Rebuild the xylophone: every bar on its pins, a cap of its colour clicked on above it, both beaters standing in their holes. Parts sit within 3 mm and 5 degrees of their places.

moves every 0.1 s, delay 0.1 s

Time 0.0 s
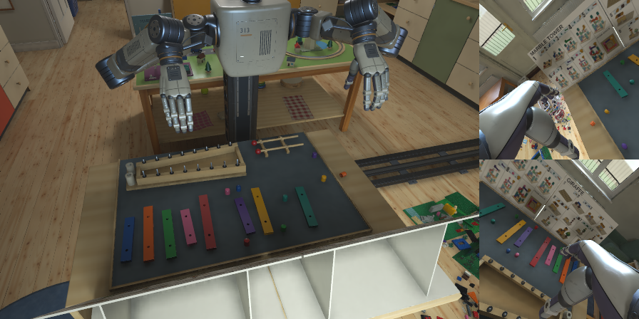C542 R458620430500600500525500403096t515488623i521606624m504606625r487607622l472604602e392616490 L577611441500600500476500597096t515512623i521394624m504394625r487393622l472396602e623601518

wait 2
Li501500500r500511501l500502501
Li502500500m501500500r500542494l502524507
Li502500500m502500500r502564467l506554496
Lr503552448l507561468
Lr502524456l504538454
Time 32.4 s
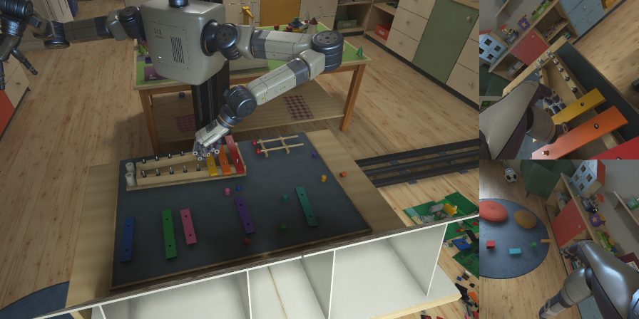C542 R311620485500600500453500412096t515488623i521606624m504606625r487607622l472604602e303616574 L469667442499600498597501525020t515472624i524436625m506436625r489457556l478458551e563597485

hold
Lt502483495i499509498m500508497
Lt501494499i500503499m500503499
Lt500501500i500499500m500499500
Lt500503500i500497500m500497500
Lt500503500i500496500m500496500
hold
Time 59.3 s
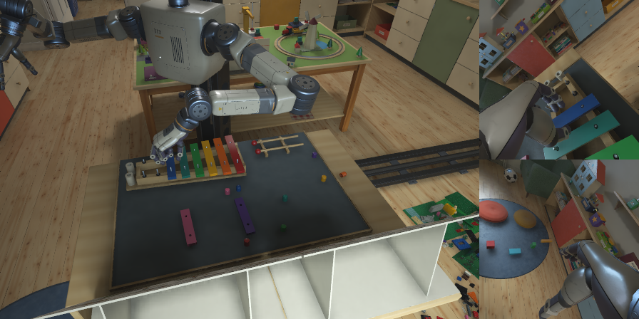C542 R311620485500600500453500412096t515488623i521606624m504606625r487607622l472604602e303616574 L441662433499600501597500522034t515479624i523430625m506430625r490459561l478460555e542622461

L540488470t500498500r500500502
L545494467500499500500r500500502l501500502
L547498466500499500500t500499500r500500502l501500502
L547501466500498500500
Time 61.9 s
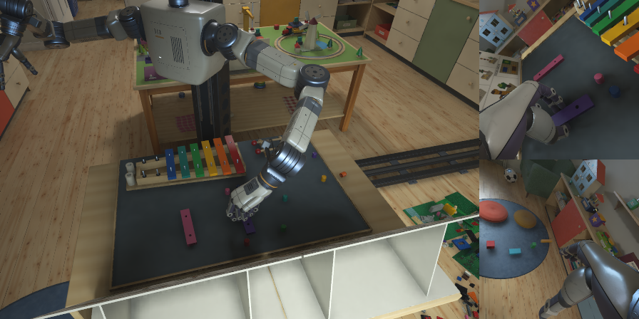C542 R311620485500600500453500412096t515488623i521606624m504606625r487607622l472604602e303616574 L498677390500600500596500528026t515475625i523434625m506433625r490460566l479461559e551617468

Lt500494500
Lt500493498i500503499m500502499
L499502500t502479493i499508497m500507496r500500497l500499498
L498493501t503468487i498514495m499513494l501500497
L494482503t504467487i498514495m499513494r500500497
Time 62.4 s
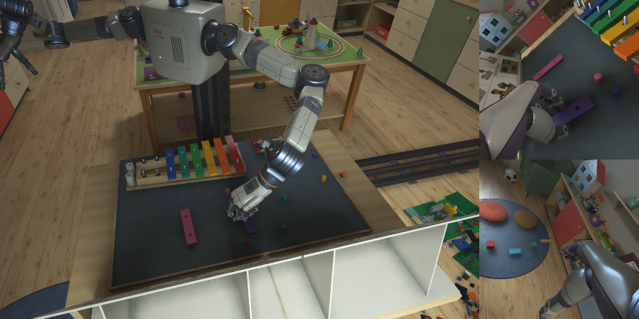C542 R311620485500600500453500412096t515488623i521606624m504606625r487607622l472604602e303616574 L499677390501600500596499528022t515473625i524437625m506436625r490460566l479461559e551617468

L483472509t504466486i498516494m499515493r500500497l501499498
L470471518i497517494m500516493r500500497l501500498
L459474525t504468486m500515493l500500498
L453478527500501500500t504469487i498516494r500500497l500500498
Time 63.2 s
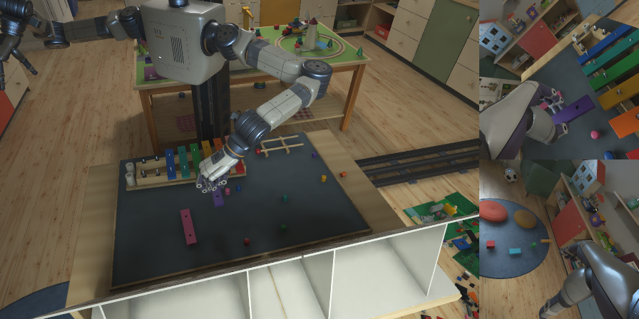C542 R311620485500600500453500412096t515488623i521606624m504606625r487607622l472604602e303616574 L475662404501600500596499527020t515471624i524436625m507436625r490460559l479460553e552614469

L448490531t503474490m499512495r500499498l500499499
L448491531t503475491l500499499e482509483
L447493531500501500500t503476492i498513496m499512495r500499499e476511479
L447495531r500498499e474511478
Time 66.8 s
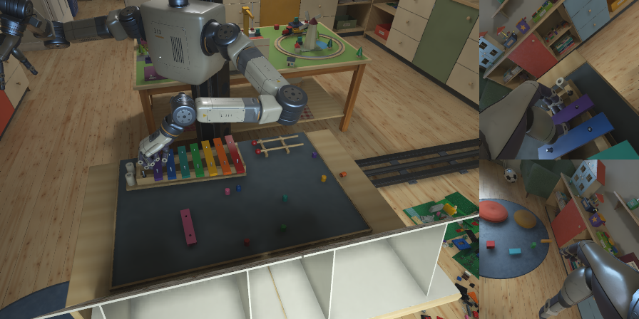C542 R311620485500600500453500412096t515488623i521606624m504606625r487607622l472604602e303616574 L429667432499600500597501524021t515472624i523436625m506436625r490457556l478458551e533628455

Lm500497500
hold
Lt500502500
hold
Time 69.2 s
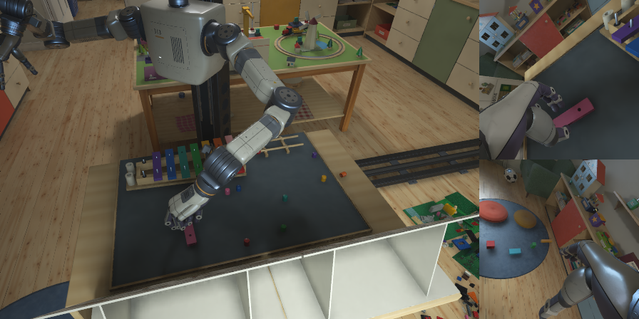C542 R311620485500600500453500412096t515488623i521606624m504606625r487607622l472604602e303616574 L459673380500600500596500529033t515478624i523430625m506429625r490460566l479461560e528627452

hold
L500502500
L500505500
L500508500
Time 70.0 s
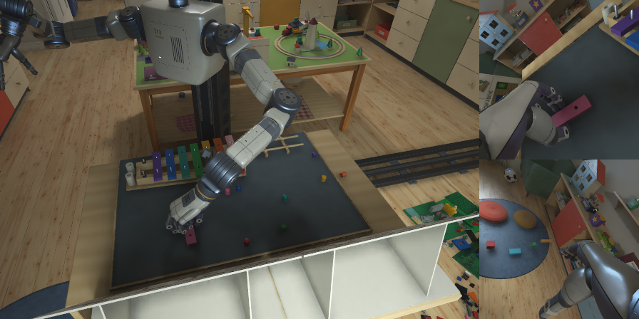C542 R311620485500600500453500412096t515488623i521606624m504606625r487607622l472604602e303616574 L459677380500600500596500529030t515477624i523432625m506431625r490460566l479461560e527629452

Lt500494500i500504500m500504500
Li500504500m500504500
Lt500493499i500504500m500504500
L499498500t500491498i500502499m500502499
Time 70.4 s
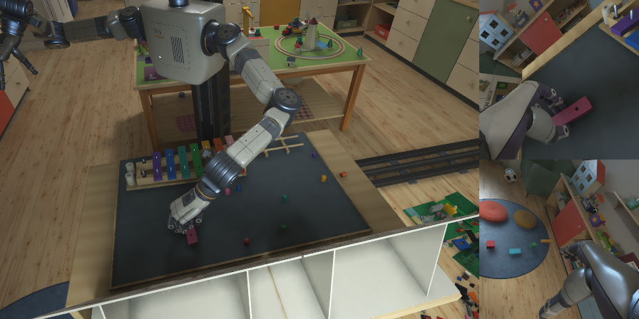C542 R311620485500600500453500412096t515488623i521606624m504606625r487607622l472604602e303616574 L459677380500600500596500529024t515475625i523436625m506436625r490460566l479461560e527629452

L498489501t502477493i499508497m500507496r500500498l500499498
L493478507t503467487i498514495m499513494r500500497l501500497
L485471518t504466486i498516494m499516493l501500497
L477471529t504466485i498518493m499517492r500500497l501500497
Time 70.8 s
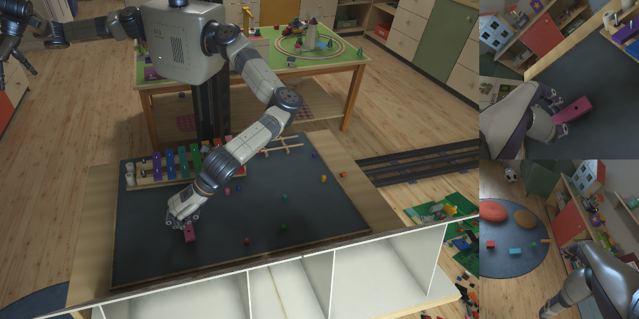C542 R311621485500600500453500412096t515488623i521606624m504606625r487607622l472604602e303616574 L457672382500600500596500529020t515471624i523436625m506436625r490460564l479461558e528628452

L471475536500501500500r500500497
L466479540t504467487m499517493l500500498
L465482542500502500500t503469487i497517494m499516493r500500497l500500498
L464484542t503471489i497516495m499515494l500500498e499495498
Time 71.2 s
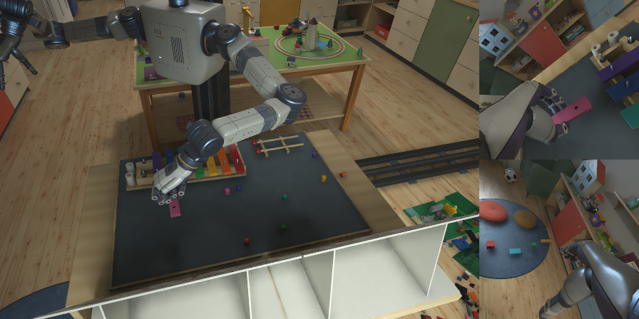C542 R311620485500600500453500412096t515488623i521606624m504606625r487607622l472604602e303616574 L446663395500600500596500529020t515471624i524437625m506436625r491460561l479461555e531625453

L464486543t503473490i497514495m500513494r499500497l500499498
L463489543501501500500t503475491i498513496m500512495r499499498l500499498
L463491544501502500500t502477492m500511495
L464494543t502478493i499512496m500511496r500499499l500499499
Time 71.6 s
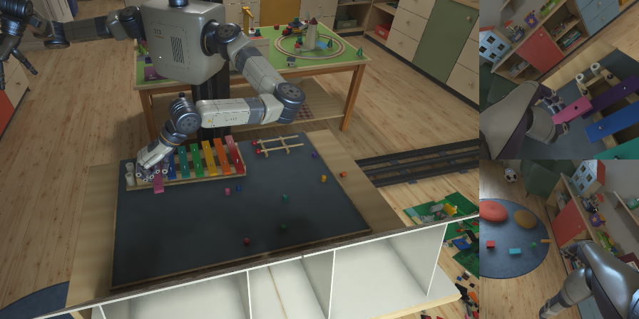C542 R311620485500600500453500412096t515488623i521606624m504606625r487607622l472604602e303616574 L433658412500600500596500527020t515471624i523436625m506436625r490459558l479460552e529624452

L465499543500502500500t502479493r500499499l500499499
L470504536
L478510526t502478493r500499499l500499499
L488511514t502477492m499512495r500499499
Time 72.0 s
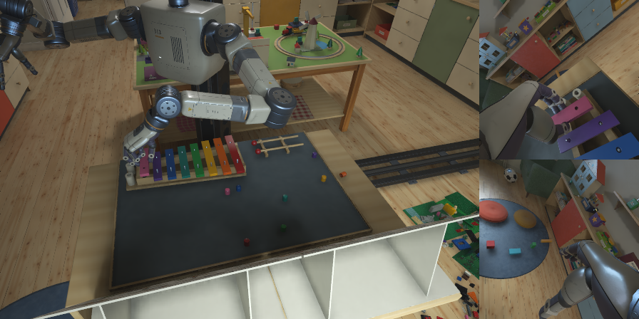C542 R311620485500600500453500412096t515488623i521606624m504606625r487607622l472604602e303616574 L420658427500600500597500525020t515472624i524437625m507436625r490458557l478459551e523626449

Lt502475492i498513496
L499502501
Lt503475491r500499500
hold
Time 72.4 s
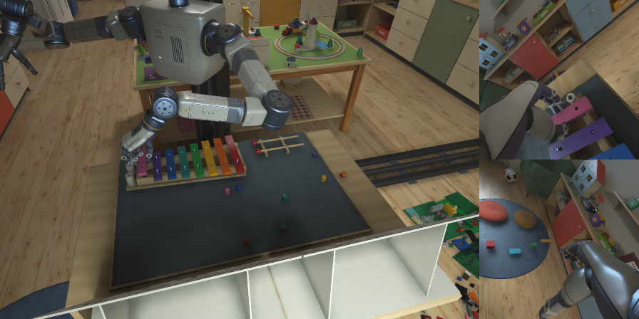C542 R311620485500600500453500412096t515488623i521606624m504606625r487607622l472604602e303616574 L418660429500600500597500525020t515472624i524437625m507436625r490458556l478458551e521628449

Lt503476492
L501500499501500502500
L501501498501499503500
L501503498
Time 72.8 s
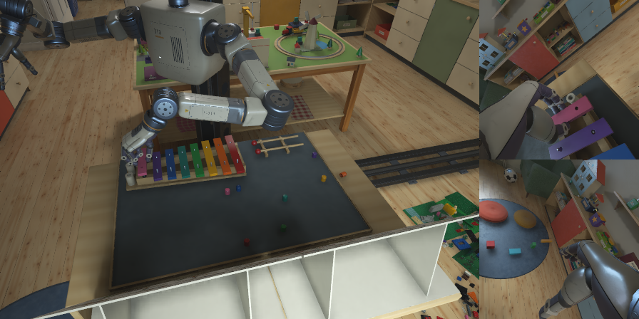C542 R311620485500600500453500412096t515488623i521606624m504606625r487607622l472604602e303616574 L418660429499600501597501525020t515472624i524437625m507436625r490457556l478458551e521628449

L500504500
L499506501
L499506501
L500506500
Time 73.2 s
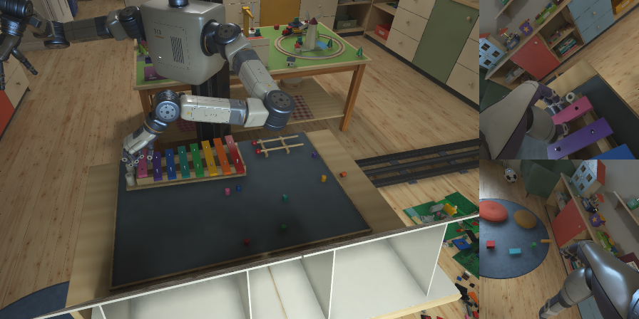C542 R311620485500600500453500412096t515488623i521606624m504606625r487607622l472604602e303616574 L418662429498600501597502526020t515472624i524437625m507436625r490457556l478458551e522629450

L500505499
L500505500
L500505500
L500505500
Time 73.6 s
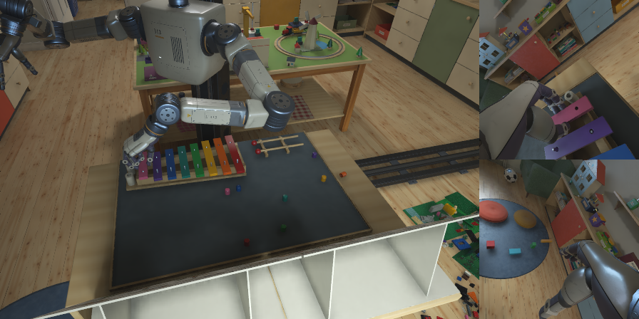C542 R311620485500600500453500412096t515488623i521606624m504606625r487607622l472604602e303616574 L418664429498600501597502526020t515472624i524437625m507436625r490457556l478458551e522630450

L500506500
L500506500t503477493i497512496m499511495
L500506500
hold
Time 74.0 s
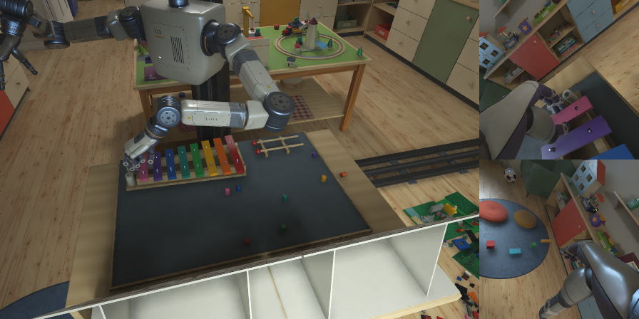C542 R311620485500600500453500412096t515488623i521606624m504606625r487607622l472604602e303616574 L418666429498600501597502526020t516472624i523436625m506436625r490457556l478458551e523631450

Lt503476492i499513496
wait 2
Lt501487497i499507498m500506498
Lt499500500i499500500m500501500
Lt500502500i499498500m500498500
Lt500503500i499496500m500496500
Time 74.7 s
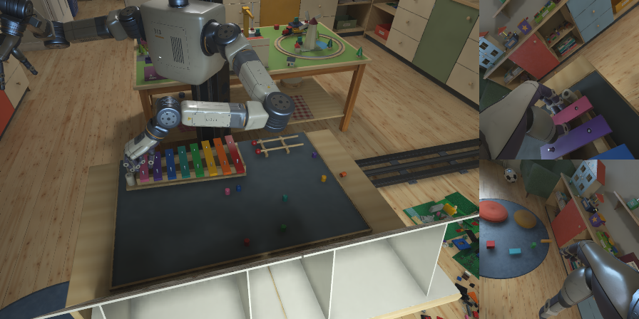C542 R311620485500600500453500412096t515488623i521606624m504606625r487607622l472604602e303616574 L418667429498600501597502526023t516474625i523436625m506436625r490457556l478458551e523631451

Li500497500
hold
Lt500502500
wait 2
Lt500502500
L501495500t500503500
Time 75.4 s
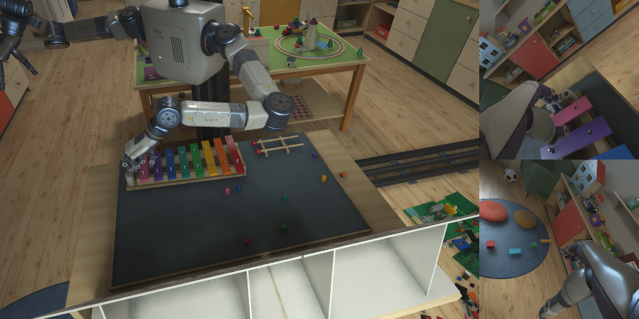C542 R311620485500600500453500412096t515488623i521606624m504606625r487607622l472604602e303616574 L418667429498600501597502526028t516475625i523432625m506432625r490457556l478458551e523631451

L502486499
L508478494
L518475487499500500500t500501500r500501502l500501501e513483501
L530476478498500500500t500498500r500500504l501503503
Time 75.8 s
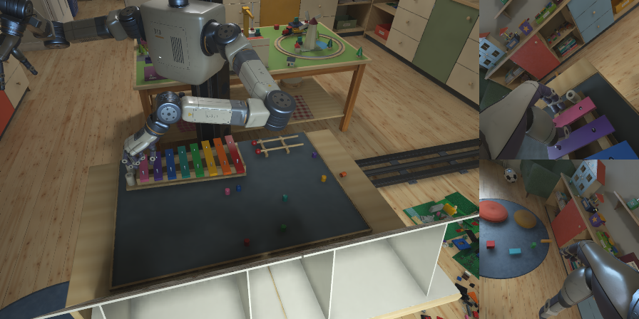C542 R311620485500600500453500412096t515488623i521606624m504606625r487607622l472604602e303616574 L420661428498600501597502526030t516478624i523432625m506432625r490457556l478458551e523629450

L539479472498500499500i501499500m500499500r500501504l500501504
L543482469498500499500r500503504l500501503
L544486469498500499500r500502504l501501505
L538493473498500500500r500502504
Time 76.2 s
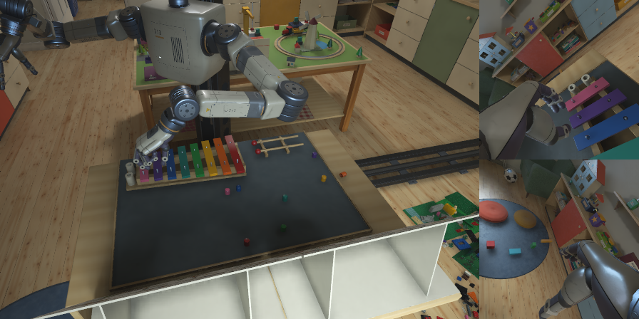C542 R311620485500600500453500412096t515488623i521606624m504606625r487607622l472604602e303616574 L434654417498600498597502526029t516476624i524432625m506432625r490459561l478460555e532623453

L528500479r500500502l501500504
L516505488499500500500r500500502l500500502
L507504494r500500502
Lr500500502
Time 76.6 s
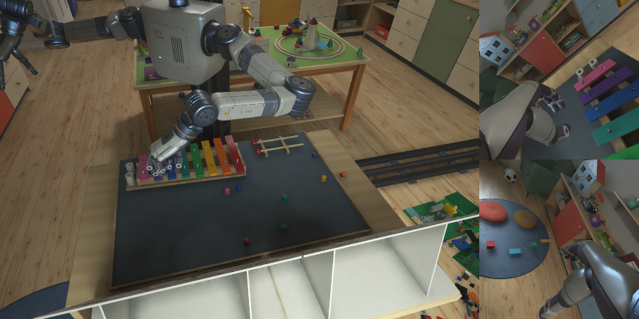C542 R311620485500600500453500412096t515488623i521606624m504606625r487607622l472604602e303616574 L444653410498600496597503526029t516476624i524432625m506431625r490460565l479461559e538620457

L500500500
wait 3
Li499498500m500501500
Lt499508501i498489502m499508496
Lt499521502i497476502m499521478
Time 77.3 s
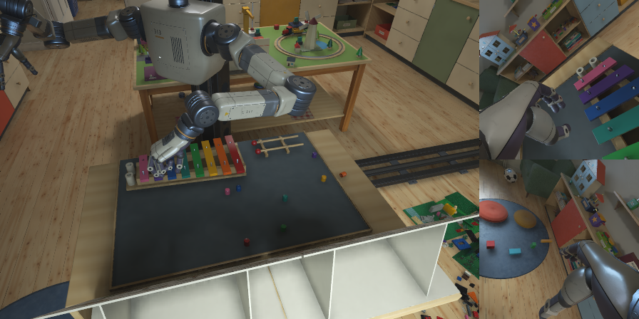C542 R311620485500600500453500412096t515488623i521606624m504606625r487607622l472604602e303616574 L444654410498600496597503526030t516476625i523430626m506432625r490460566l479461559e538620457

Lt500529500i496469499m499522463
Lt500528497i495476497m499515459
Lt500518497i495485496m500505475
Li495494498m501501487
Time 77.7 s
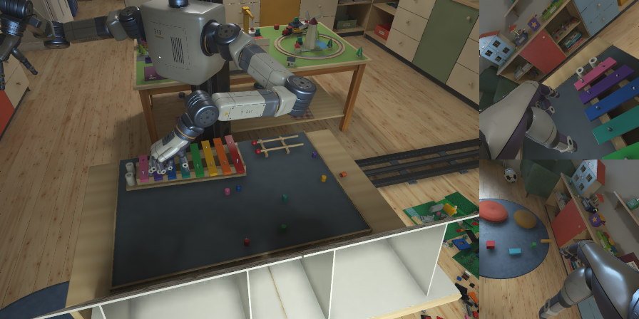C542 R311620485500600500453500412096t515488623i521606624m504606625r487607622l472604602e303616574 L444654410498600496597503526064t515506624i519398625m505456583r490460566l479461559e538620457

Lm501500494
hold
hold
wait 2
L506501496t500484502i500518502
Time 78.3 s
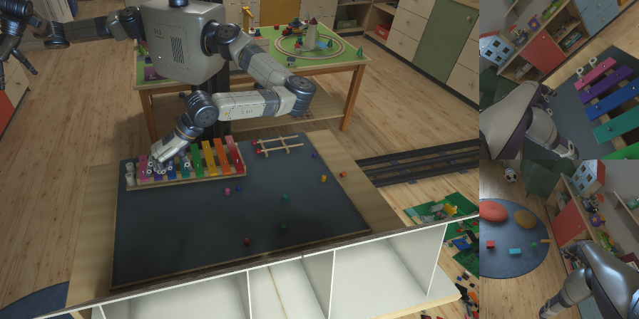C542 R311620485500600500453500412096t515488623i521606624m504606625r487607622l472604602e303616574 L444654410498600496597503526072t515512623i515394624m506456574r490460566l479461559e538620457

L512501491499501500500
L518502487t500486501i500515501
L520503486499500500500t500491500i500511500
L523504483499500500500t500491499i500511500
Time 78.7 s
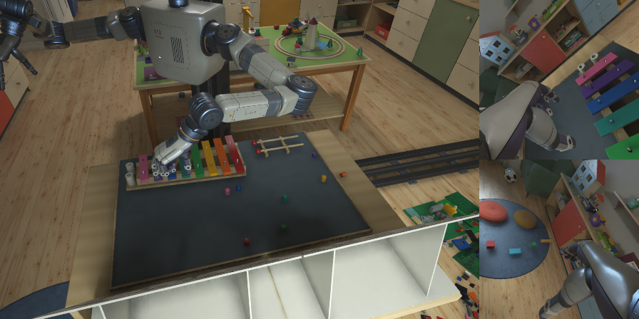C542 R311620485500600500453500412096t515488623i521606624m504606625r487607622l472604602e303616574 L448654407498600495597503525048t515497625i515412626m506456574r490460566l479461559e539620458

L526504480498500499500t500489500i500511500
L529505478498500499500t500490500i500512500
L530505479498500500500t500490500i500511500
L530505479498500500500t500491500i500506500
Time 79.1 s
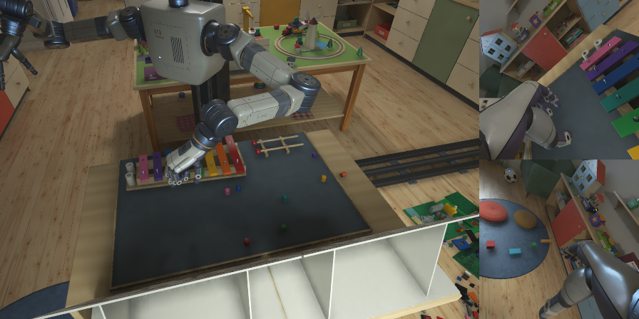C542 R311620485500600500453500412096t515488623i521606624m504606625r487607622l472604602e303616574 L458655400499600493597503525030t515485625i515425626m506456574r490460566l479461559e542619460

L530505479t500491500i500504500
L530506478498500499500t501493499i501511498m500500499r500500499l500500499e504496503
L529507478t500496500i500502500m499500500r500499500l500499500
L530507478498500500500
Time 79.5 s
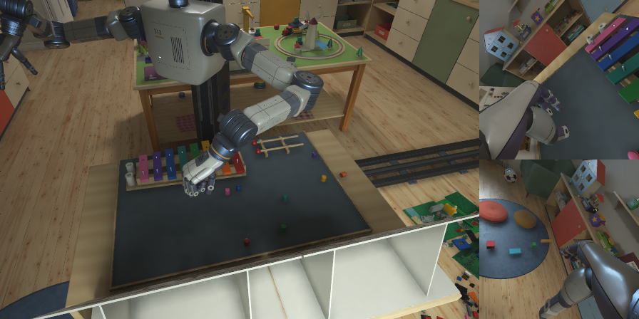C542 R311620485500600500453500412096t515488623i521606624m504606625r487607622l472604602e303616574 L469658392499600491597503525015t515475625i515434626m506456574r490460566l479461559e544618462

L529508479498500500500m500500501l500500501
L530508479
L529509479498500499500
L529509479498500499500r500501500
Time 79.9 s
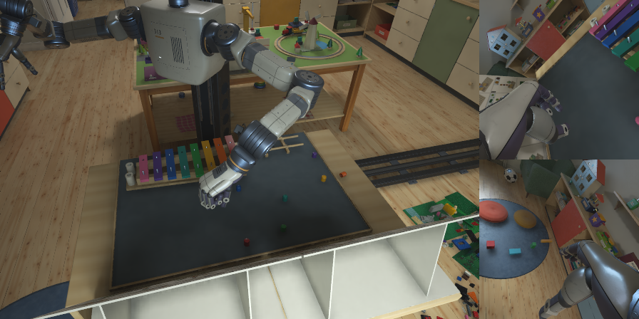C542 R311620485500600500453500412096t515488623i521606624m504606625r487607622l472604602e303616574 L480660383499599489597504525013t515473625i515434626m506456575r490459566l478461560e544618462

L528510479
L528512479498500500500
L527513480
L522514484
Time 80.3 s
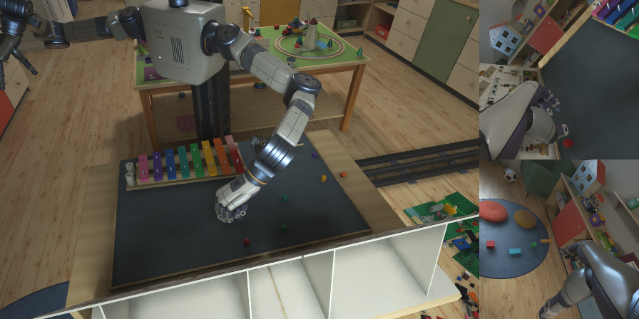C542 R311620485500600500453500412096t515488623i521606624m504606625r487607622l472604602e303616574 L491664375499599487597504525013t515473625i515434626m506456575r490460566l478461560e542620460

L517513488499500499500
L512513491499500499500
L510512493
L505508496
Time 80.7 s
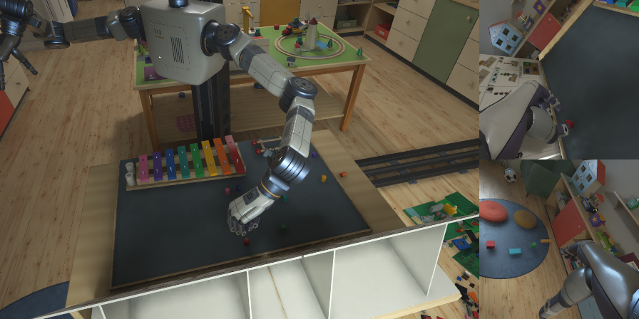C542 R311620485500600500453500412096t515488623i521606624m504606625r487607622l472604602e303616574 L498669370500599485597504524013t515473625i515434626m506456575r490460566l478461560e539622458

hold
hold
hold
L501500500
L501501500
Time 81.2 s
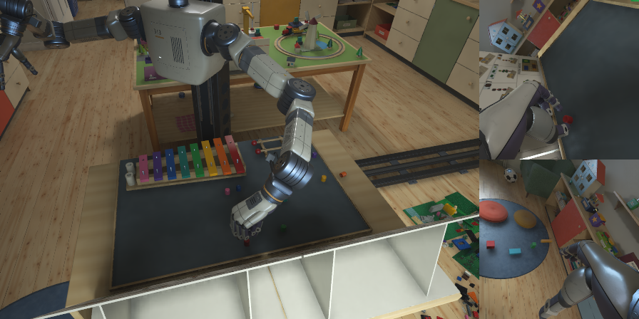C542 R311620485500600500453500412096t515488623i521606624m504606625r487607622l472604602e303616574 L499671369500599485597504524013t515473625i515434626m506456575r490460566l478461560e538623458

L501504499499500500500
L501508497
L501511496
L500512496t500493500i500506500
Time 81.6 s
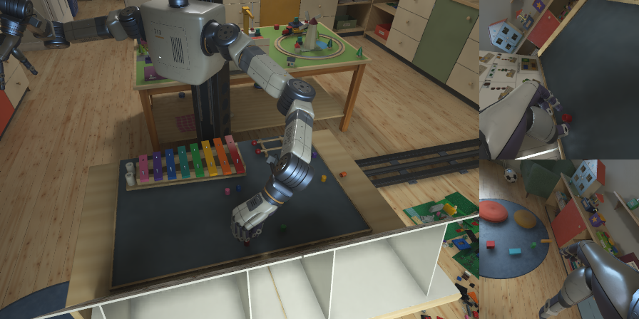C542 R311620485500600500453500412096t515488623i521606624m504606625r487607622l472604602e303616574 L500673368500599484597504524013t515473625i515434626m506456575r490460566l478461560e538624458

L500510498
L500506499t500493500i500507500
Lt500494500i501507500
Lt500496499i501505499
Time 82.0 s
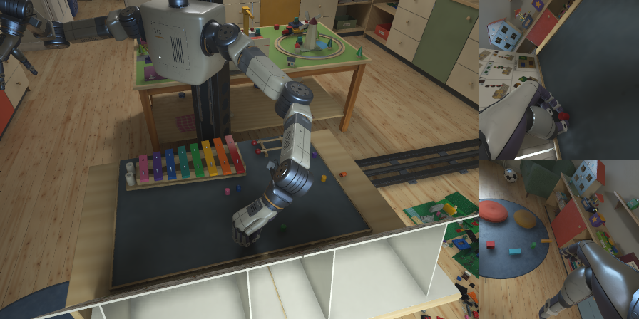C542 R311620485500600500453500412096t515488623i521606624m504606625r487607622l472604602e303616574 L500676367500599484597504524005t515467625i515439626m506456575r490460566l478461560e536625457

Lt501490496i502511496m500500497r500499498l501500498
L500499500t502483494i503516493r500500497
L500489503t502482493i503517493m500500497l501500497e506492502
L500478507t502482494i503517494m500500497r500500497l501500497
